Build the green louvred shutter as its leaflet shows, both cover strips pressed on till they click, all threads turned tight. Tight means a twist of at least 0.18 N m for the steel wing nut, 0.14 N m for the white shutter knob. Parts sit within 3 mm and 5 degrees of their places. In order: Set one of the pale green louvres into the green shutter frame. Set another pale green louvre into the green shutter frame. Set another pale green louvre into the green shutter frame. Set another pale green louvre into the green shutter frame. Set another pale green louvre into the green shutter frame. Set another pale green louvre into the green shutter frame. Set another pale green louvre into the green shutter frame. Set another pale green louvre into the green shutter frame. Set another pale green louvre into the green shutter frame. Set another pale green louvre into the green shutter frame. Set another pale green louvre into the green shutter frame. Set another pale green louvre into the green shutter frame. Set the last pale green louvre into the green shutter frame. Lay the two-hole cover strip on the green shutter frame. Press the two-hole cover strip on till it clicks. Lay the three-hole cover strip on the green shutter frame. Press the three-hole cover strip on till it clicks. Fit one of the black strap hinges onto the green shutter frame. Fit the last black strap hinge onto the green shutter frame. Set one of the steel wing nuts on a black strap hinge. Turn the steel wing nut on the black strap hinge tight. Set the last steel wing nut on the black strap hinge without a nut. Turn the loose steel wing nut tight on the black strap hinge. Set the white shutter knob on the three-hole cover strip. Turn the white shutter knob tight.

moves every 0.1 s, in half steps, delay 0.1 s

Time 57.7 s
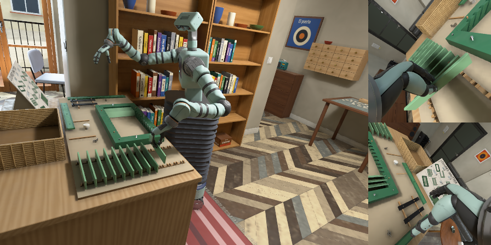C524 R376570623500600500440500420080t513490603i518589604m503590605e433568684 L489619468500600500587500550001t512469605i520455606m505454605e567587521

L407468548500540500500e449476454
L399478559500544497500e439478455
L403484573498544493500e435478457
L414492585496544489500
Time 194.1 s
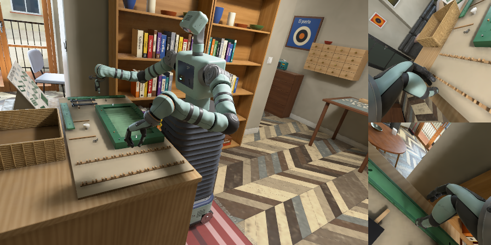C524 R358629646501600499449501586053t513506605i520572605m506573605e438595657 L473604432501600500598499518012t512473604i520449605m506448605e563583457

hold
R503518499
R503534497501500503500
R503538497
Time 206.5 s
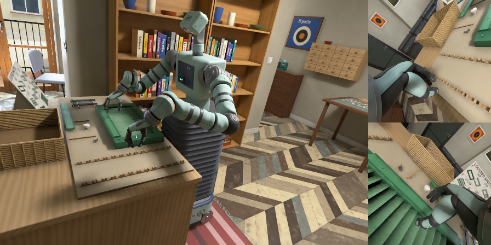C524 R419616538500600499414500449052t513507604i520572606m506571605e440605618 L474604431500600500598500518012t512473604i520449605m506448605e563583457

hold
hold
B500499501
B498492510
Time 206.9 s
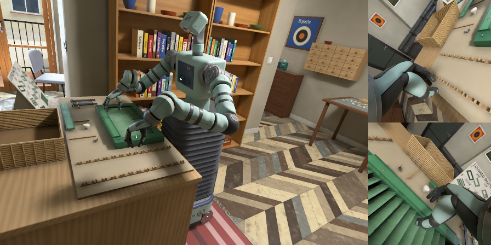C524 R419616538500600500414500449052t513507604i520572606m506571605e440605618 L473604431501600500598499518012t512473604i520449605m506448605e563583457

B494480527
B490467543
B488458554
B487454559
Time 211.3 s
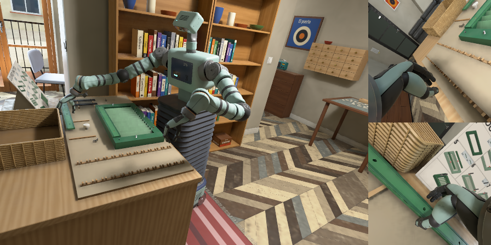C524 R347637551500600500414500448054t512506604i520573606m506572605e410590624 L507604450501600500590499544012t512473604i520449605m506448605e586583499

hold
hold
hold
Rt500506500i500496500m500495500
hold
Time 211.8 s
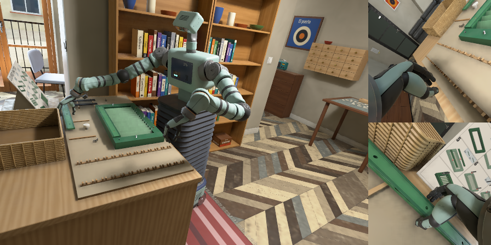C524 R347638551500600499414499448052t513507604i520572606m506571605e410590624 L507604450501600500590499544012t512473604i520449605m506448605e586583499

Ri500496500m500495500
Rt500504500i500496500m500495500
Rt500504500i500495500m500495500
Rt500504500i500495500m500498500
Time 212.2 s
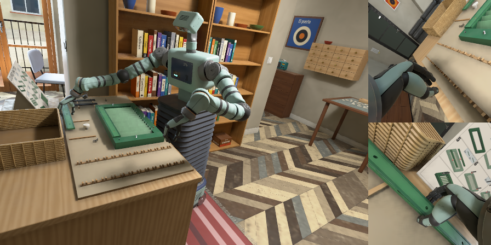C524 R347638551500600499414499448040t513513604i520566606m506565605e410590624 L507604450501600500590499544012t512473604i520449605m506448605e586583499

Rt500504500i500495500m500501500
Rt500499500i500494500
Rt500504499i500497499m500497499
Rt501512498i499495498m500493498
Rt502520496i499493498m499490497
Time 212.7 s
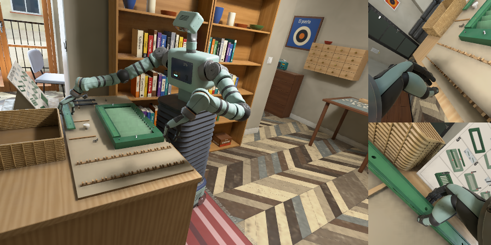C524 R347638551500600499414499448036t513514604i520563605m506563605e410590624 L507604450501600500590499544012t512473604i520449605m506448605e586583499

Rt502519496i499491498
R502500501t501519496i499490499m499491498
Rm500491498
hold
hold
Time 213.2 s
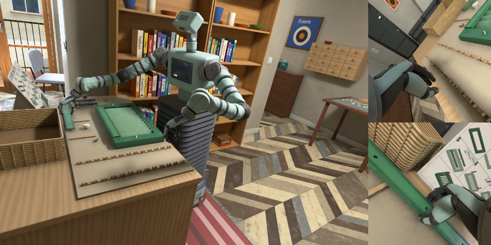C524 R347638551500600499414499448035t513515604i520563605m505563605e410590624 L507604450501600500590499544012t512473604i520449605m506448605e586583499

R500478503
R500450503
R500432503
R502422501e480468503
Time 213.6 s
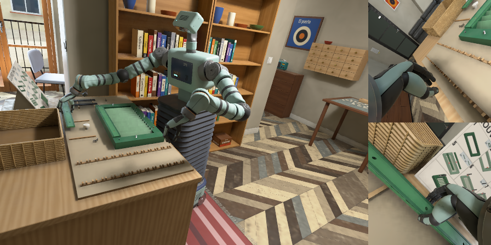C524 R347631551500600499414499448034t512515604i520562606m505563605e408588626 L507604450501600500590499544012t512473604i520449605m506448605e586583499

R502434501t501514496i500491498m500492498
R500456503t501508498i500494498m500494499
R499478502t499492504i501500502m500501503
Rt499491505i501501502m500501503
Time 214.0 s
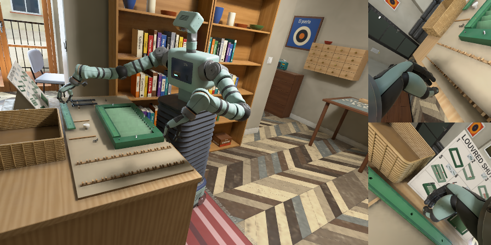C524 R347618551499600499414499448002t514536600i519550603m505551602e406584627 L507604450501600500590499544012t512473604i520449605m506448605e586583499

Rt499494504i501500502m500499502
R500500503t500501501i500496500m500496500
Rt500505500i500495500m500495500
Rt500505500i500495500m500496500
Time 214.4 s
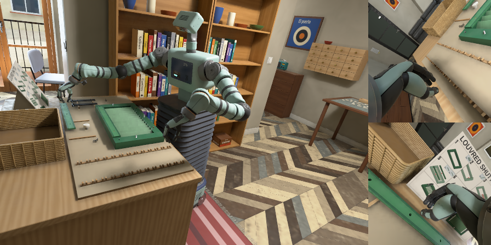C524 R346618551500600499414499448008t513529604i520549605m505550605e406584627 L507604450501600500590499544012t512473604i520449605m506448605e586583499

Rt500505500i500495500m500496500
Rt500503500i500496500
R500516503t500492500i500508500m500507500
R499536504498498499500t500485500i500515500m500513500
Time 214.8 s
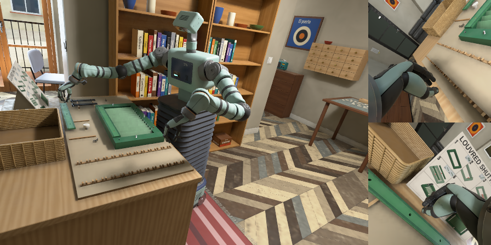C524 R346618551500600499414499448000t513534605i520544606m505546605e406585627 L507604450501600500590499544012t512473604i520449605m506448605e586583499

R499544504497496498500t500481500i500518500m500518500
R499540504497496498500t500481500i500519500m500518500
R499528504t500485500i500515500m500514500
hold
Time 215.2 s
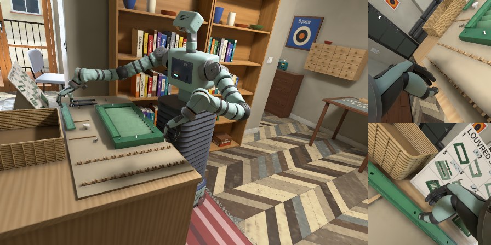C524 R346627552501600498416500446041t513513605i520566606m505567605e407587627 L507604450501600500590499544012t512473604i520449605m506448605e586583499

Rm500504500
hold
R500502503
R500514503
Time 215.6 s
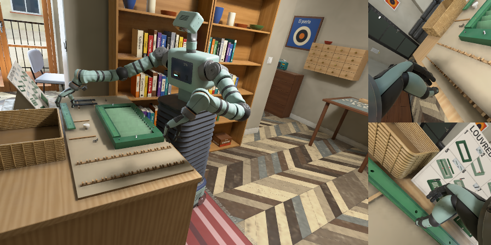C524 R346627552501600498416500446053t513506605i520572606m505572605e407587627 L507604450501600500590499544012t512473604i520449605m506448605e586583499

R502530501
R503538500
R503540500
R502536501502500501500
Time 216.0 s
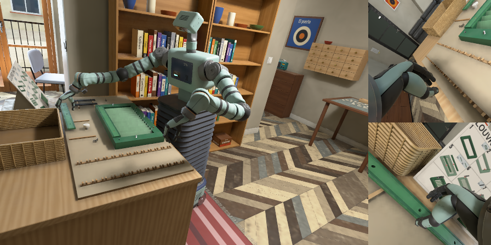C524 R346634551501600498416500446053t513506605i520572606m505573605e409589625 L507604450501600500590499544012t512473604i520449605m506448605e586583499

R502530501
R500520503
hold
hold
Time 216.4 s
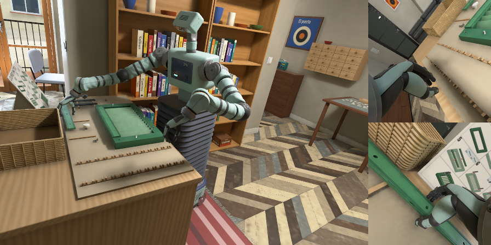C524 R346639551501600499416500446053t513506605i520572606m505573605e410590624 L507604450501600500590499544012t512473604i520449605m506448605e586583499

Ri500501500m500499500
Rt500505500i500497500m500495500
hold
Rm500495500
Rt500504500i500496500m500495500
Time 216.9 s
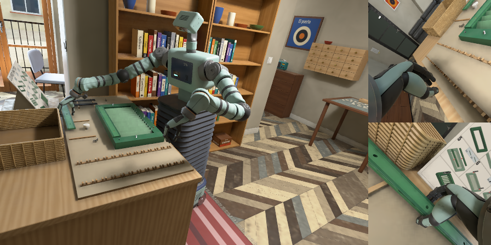C524 R346639551501600499416500446046t513510605i520570606m505568605e410590624 L507604450501600500590499544012t512473604i520449605m506448605e586583499

Rt500504500i500496500m500495500
Rt500504500i500495500m500495500
Rt500504500i500494500m500501500
R502502501t500499500i500494500
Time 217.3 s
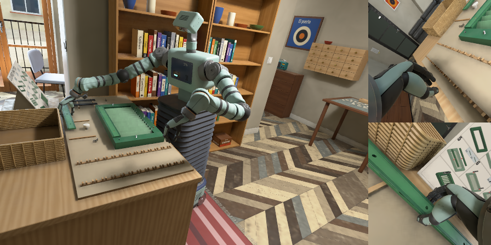C524 R346639551501600499416500446038t513514605i520564606m505564605e410590624 L507604450501600500590499544012t512473604i520449605m506448605e586583499

Rt499500500i500498500m500499500
Rt500508499i499496499m500495499
Rt501517497i499493498m500491498
Rt502521495i499490498m500491497
hold
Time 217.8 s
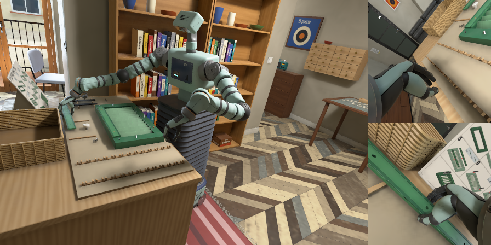C524 R346639551501600499416500446034t513515604i520563605m505563605e410590624 L507604450501600500590499544012t512473604i520449605m506448605e586583499

Rt502520495i499489498m499490498
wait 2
R499476502
R499450502
R500430503
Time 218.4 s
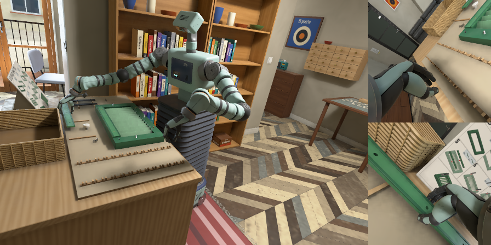C524 R346634551501600499416500446034t513515604i520562605m505562606e409589625 L507604450501600500590499544012t512473604i520449605m506448605e586583499

R503420502
R500432503
R500456503
R500478503
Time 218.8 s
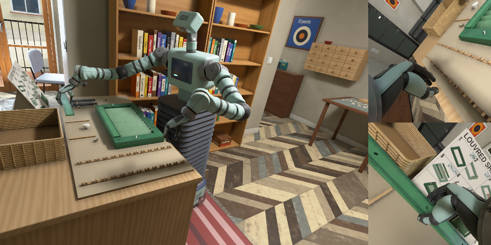C524 R346620551501600498416500446034t513515604i520562605m505562606e406586627 L507604450501600500590499544012t512473604i520449605m506448605e586583499

R502492501
hold
hold
B499500501
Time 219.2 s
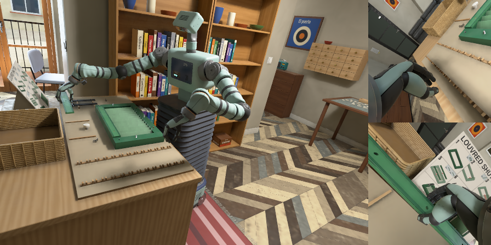C524 R346618551501600499416500446034t513515604i520562605m505562606e406585627 L507604450501600500590499544012t512473604i520449605m506448605e586583499

B493503505
B483508512
B471512520
B459516527
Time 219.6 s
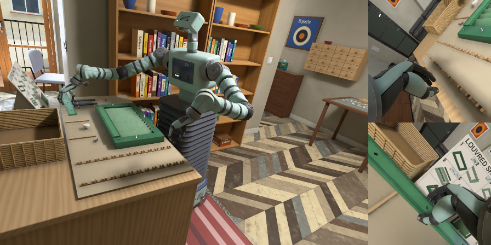C524 R355620548502600499418501443034t513515604i520562605m505562606e413585626 L518605452501600500588499547012t512473604i520449605m506448605e598582504

B451519533
R507496503 B446521537
B444522538
B446522537
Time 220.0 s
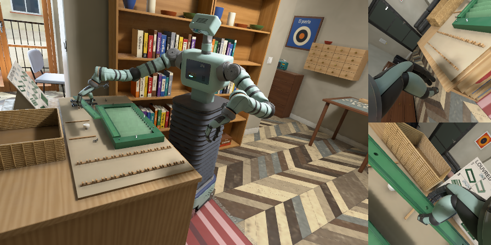C524 R387618541501600499424500434034t513515604i520562605m505562606e435585625 L561604465500600500582500557012t512473604i520449605m506448605e631582524

Rt500520496m500490497 B450520534
B457517529
B466514523
B478509516
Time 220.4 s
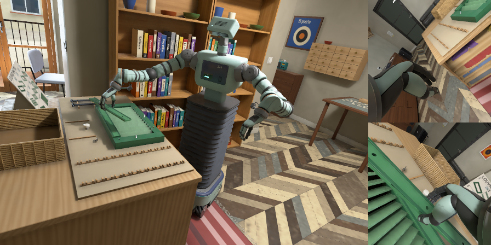C524 R416616539500600498431499428034t512515605i520562605m505562605e453584624 L595604478499600500577501564012t512473604i520449605m506448605e656582541

B490504507
hold
hold
hold
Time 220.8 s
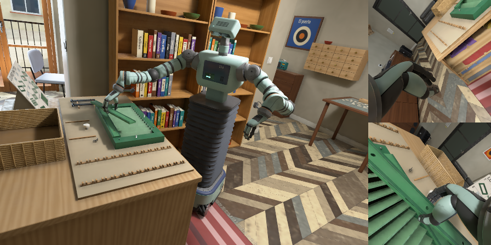C524 R416619538502600499432500427034t512515605i520562605m505562605e456583623 L596604479501600500576499565012t512473604i520449605m506448605e658582543

Rt503520495i499490498
hold
hold
hold
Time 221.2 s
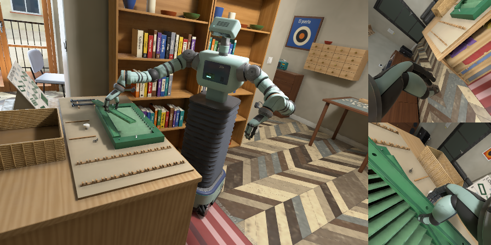C524 R417618538501600499432500427034t513515605i520562605m505562605e455584624 L597604480500600500576500565012t512473604i520449605m506448605e659582544

hold
hold
R516502510500504500500
R541500523500510500500
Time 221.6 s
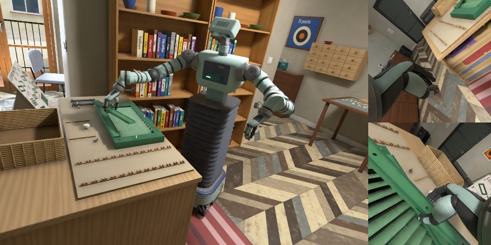C524 R418618539501600499431500428034t513515604i520562605m505562605e455585626 L597604479500600500576500565012t512473604i520449605m506448605e659582544

R562500536500514500500
R583500545502518499500
R595500550504522499500 L496502498
R598500553503522500500
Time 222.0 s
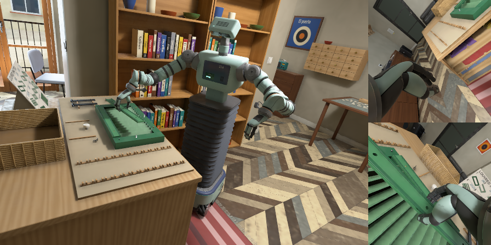C524 R437616549500600499421499438034t513515604i520562605m505562605e457595635 L597604479500600500576500565012t512473604i520449605m506448605e659582544

R590510550502520499500
R573522540503518497500
R542532525
R515538508503504497500
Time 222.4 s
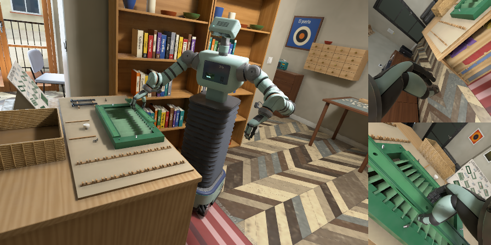C524 R453619558500600499415499448034t513515604i520562605m505562605e463604640 L597604479500600500576500565012t512473604i520449605m506448605e659582544

R503528500502502499500
hold
R499506498502500499500
hold
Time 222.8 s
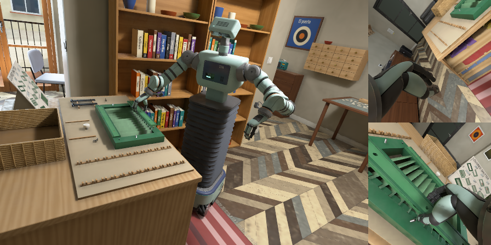C524 R454622558500600500414500449034t513515604i520562605m505562605e464605641 L597604479500600500576500565012t512473604i520449605m506448605e659582544

R496506498
hold
R497506500
R511510507501500502500
R523514512500498503500
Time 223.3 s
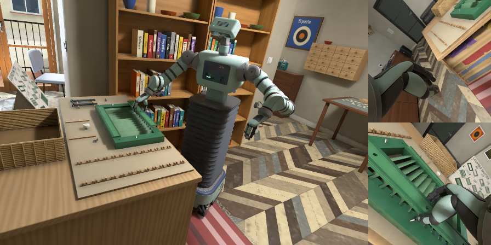C524 R455623559500600500414500449034t513515604i520562605m505562605e465606641 L597604479500600500576500565012t512473604i520449605m506448605e659582544

R523518512500498503500e514514507
R515522508
R505518503
R499514498
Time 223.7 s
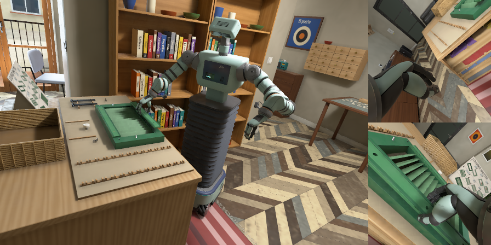C524 R459626561498600500415498448034t513515604i520562605m505562605e466607644 L597604479500600500576500565012t512473604i520449605m506448605e659582544

R496514498
R497514500
hold
R496506498
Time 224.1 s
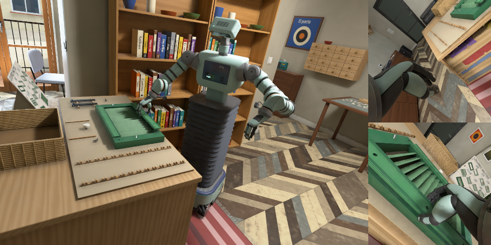C524 R459627561498600500415498448034t513515604i520562605m505562605e466607644 L597604479500600500576500565012t512473604i520449605m506448605e659582544

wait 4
R496506498500500500500
R495508497
R493508495
R495508497
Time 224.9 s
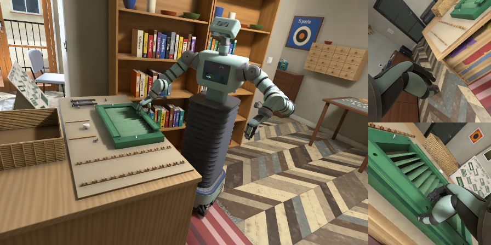C524 R459628561498600500415498448034t513514604i520562605m505562605e466607644 L597604479500600500576500565012t512473604i520449605m506448605e659582544

hold
Rt501521495i499491498
hold
hold
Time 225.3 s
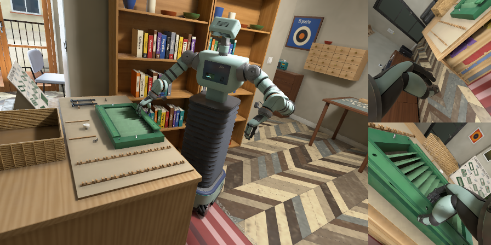C524 R459628561498600500415498448034t513514604i520561605m505561605e466607644 L597604479500600500576500565012t512473604i520449605m506448605e659582544

R496508498
R496510498
R496512498
R496512498
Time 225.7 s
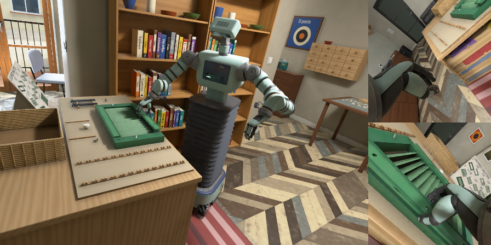C524 R459628561498600500415498448034t513514604i520561605m505561605e466607644 L597604479500600500576500565012t512473604i520449605m506448605e659582544

R496512498
R496512498
R497510497
R496510498
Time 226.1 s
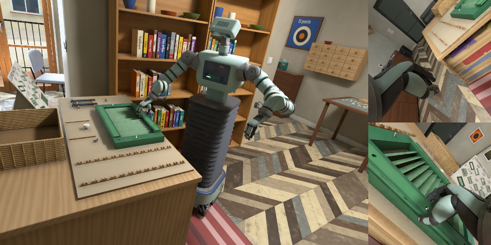C524 R459630561498600500415498448034t513514604i520561605m505561605e466608645 L597604479500600500576500565012t512473604i520449605m506448605e659582544

R496512498
R496512498
R496514498
hold
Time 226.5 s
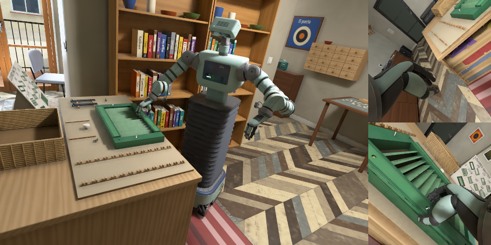C524 R459630561498600500415498448034t513514604i520561605m505561605e466608645 L597604479500600500576500565012t512473604i520449605m506448605e659582544

hold
hold
R496506498
R496498498
R496494498
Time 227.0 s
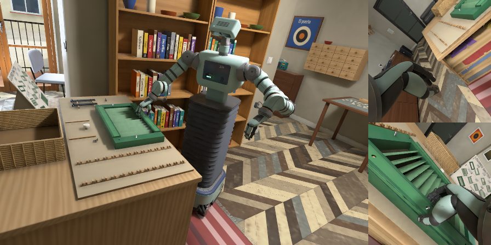C524 R459630561498600500415498448034t513514604i520561605m505561605e466608644 L597604479500600500576500565012t512473604i520449605m506448605e659582544

R496490498
hold
R496500498
hold
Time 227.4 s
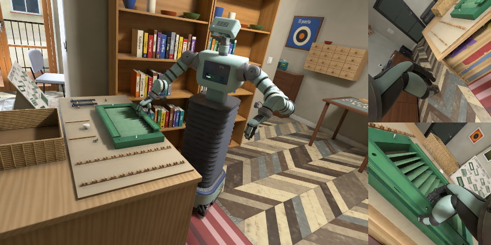C524 R459628561498600500415498448034t513514604i520561605m505561605e466608644 L597604479500600500576500565012t512473604i520449605m506448605e659582544

hold
hold
hold
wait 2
R499508498500502500500
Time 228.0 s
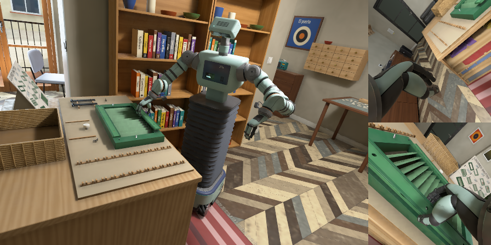C524 R459628561498600500415498448034t513514604i520561605m505561605e466608644 L597604479500600500576500565012t512473604i520449605m506448605e659582544

R499510498
R496512498502500499500
R494512500502498499500
R496510498500500500500
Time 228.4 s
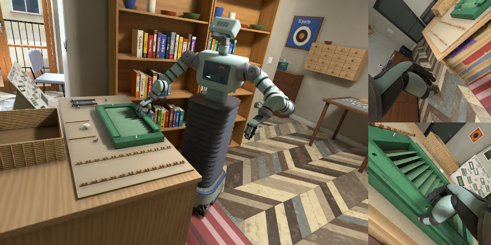C524 R459629561498600501414499448034t513514604i520561605m505561605e466608644 L597604479500600500576500565012t512473604i520449605m506448605e659582544

R497510497500502500500
R497510497
R496512498
R496514498
